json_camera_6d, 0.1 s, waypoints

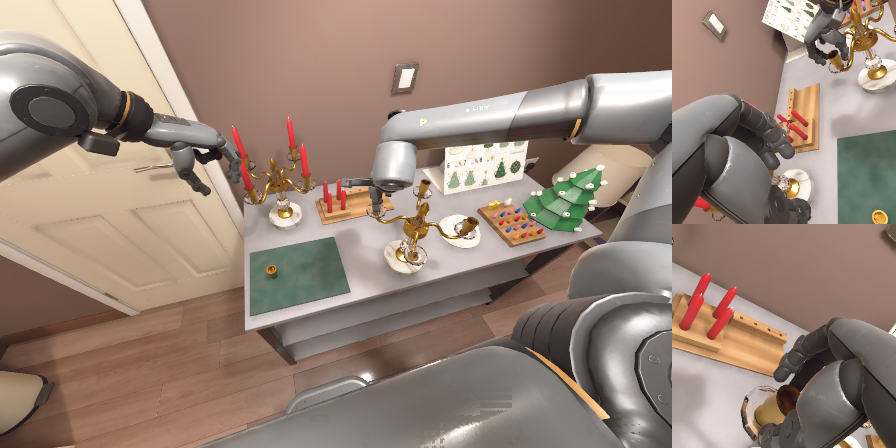R 111 -60 622, 5 63 77, 11 -77 62, 41, tips 16 18 124, 26 75 124, 6 76 125, -13 40 66. L -223 -82 426, 0 63 78, -71 55 -44, 39, tips 17 -19 124, 26 -75 125, 6 -75 125, -13 -40 67. Base. Head -16 50. Camera 684, 0 -64 -77
{"right": {"position": [0.111, -0.060, 0.622], "rotation": [-0.992, -0.053, 0.112, 0.112, -0.774, 0.623], "gripper": 0.041, "thumb": [0.016, 0.018, 0.124], "index": [0.026, 0.075, 0.124], "middle": [0.006, 0.076, 0.125], "ring": [-0.013, 0.040, 0.066]}, "left": {"position": [-0.223, -0.082, 0.426], "rotation": [0.703, 0.552, -0.448, -0.711, 0.548, -0.440], "gripper": 0.039, "thumb": [0.017, -0.019, 0.124], "index": [0.026, -0.075, 0.125], "middle": [0.006, -0.075, 0.125], "ring": [-0.013, -0.040, 0.067]}, "base": [0.000, 0.000, 0.000], "head": [-0.276, 0.873]}

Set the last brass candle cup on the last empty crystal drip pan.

{"right": {"position": [0.110, -0.069, 0.611], "rotation": [-0.992, -0.053, 0.112, 0.112, -0.774, 0.623], "gripper": 0.041, "thumb": [0.017, 0.019, 0.123], "index": [0.026, 0.075, 0.124], "middle": [0.006, 0.076, 0.124], "ring": [-0.013, 0.040, 0.067]}, "left": {"position": [-0.222, -0.082, 0.426], "rotation": [0.703, 0.549, -0.452, -0.711, 0.551, -0.437], "gripper": 0.039, "thumb": [0.017, -0.019, 0.124], "index": [0.026, -0.075, 0.125], "middle": [0.006, -0.075, 0.125], "ring": [-0.013, -0.041, 0.067]}, "base": [0.000, 0.000, 0.000], "head": [-0.291, 0.873]}
